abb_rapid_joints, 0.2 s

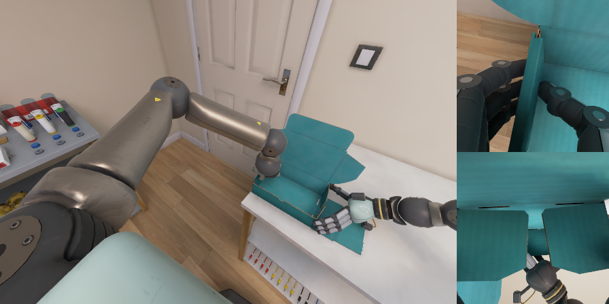R joints 67 51 -81 92 -45 28 -45, 556 -95 843, 1 82 -57, -100 2 0, 126, tips 0 -95 132, 23 93 134, 0 94 134, -23 94 134. L joints 97 25 -113 106 -68 -36 -104, 619 129 836, 58 10 -81, 0 -99 -12, 6, tips 0 13 143, 23 -10 145, 0 -11 145, -23 -12 145. Torso joints 661. Base. Head 29 43. Camera 127 40 1393, 63 36 -69, 49 -87 0
T_ROB_R: MoveAbsJ [67.1,51.1,-80.8,92.4,-45.1,27.7,-45.4], vmax, fine, tool0;
T_ROB_R: g_MoveTo 126.1;
T_ROB_R: Set_thumb [0.0,-95.4,131.8];
T_ROB_R: Set_index [23.0,93.0,134.1];
T_ROB_R: Set_middle [0.0,94.1,133.8];
T_ROB_R: Set_ring [-23.0,93.5,133.8];
T_ROB_L: MoveAbsJ [96.6,25.5,-112.7,105.5,-68.2,-36.0,-103.7], vmax, fine, tool0;
T_ROB_L: g_MoveTo 6.1;
T_ROB_L: Set_thumb [0.0,12.8,143.3];
T_ROB_L: Set_index [23.0,-10.5,144.7];
T_ROB_L: Set_middle [0.0,-11.0,145.3];
T_ROB_L: Set_ring [-23.0,-11.8,145.0];
Set_torso [661.4];
Set_base [0.0,0.0,0.0];
Set_head [29.5,43.4];

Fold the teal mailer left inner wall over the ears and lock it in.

T_ROB_R: MoveAbsJ [67.1,51.1,-80.7,92.4,-45.1,27.6,-45.3], vmax, fine, tool0;
T_ROB_R: Set_thumb [0.0,-95.3,131.9];
T_ROB_R: Set_index [23.0,93.3,133.8];
T_ROB_R: Set_middle [0.0,93.3,133.4];
T_ROB_R: Set_ring [-23.0,93.4,133.9];
T_ROB_L: MoveAbsJ [95.2,28.3,-114.0,107.8,-62.0,-40.9,-107.1], vmax, fine, tool0;
T_ROB_L: g_MoveTo 0.0;
T_ROB_L: Set_thumb [0.0,2.3,138.6];
T_ROB_L: Set_index [23.0,-6.8,143.5];
T_ROB_L: Set_middle [0.0,-6.5,143.8];
T_ROB_L: Set_ring [-23.0,-6.3,143.1];
